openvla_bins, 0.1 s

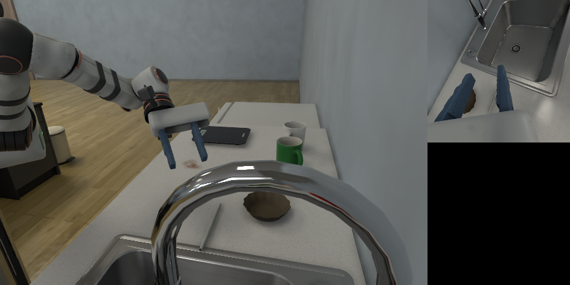R -78 37 561, 32 83 -46, -94 22 -27, 54. Camera 455, -4 -92 -40

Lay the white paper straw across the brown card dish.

133 143 138 134 129 130 132
